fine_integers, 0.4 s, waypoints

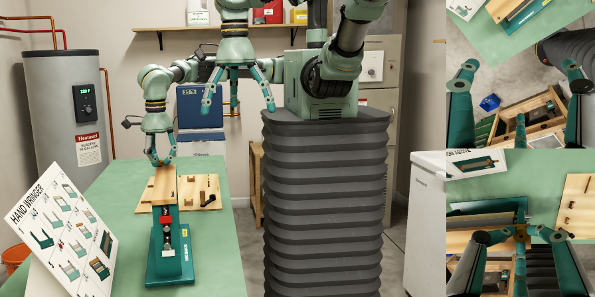R 531 133 236, 0 0 -100, -51 -86 0, 22, tips 0 -19 147, 17 10 147, -16 10 146. L 317 414 426, 0 0 -100, 0 -100 0, 142, tips 0 82 147, 71 -41 147, -71 -41 147. Base. Camera 391 1332 539, -4 -97 -22, -100 5 -3
53078,13267,23580,-30254,8315,-30,2203,0,-1851,14665,1702,1020,14689,-1603,962,14616,31695,41351,42587,31387,24,-19,14210,0,8199,14658,7109,-4104,14653,-7109,-4103,14653,0,0,0

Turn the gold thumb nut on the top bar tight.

53177,13118,23548,-21405,23009,-90,763,0,-833,14246,140,43,13890,-384,441,14000,31736,41292,42588,31401,22,-10,14210,0,8201,14657,7109,-4104,14653,-7110,-4104,14653,1,46,-5
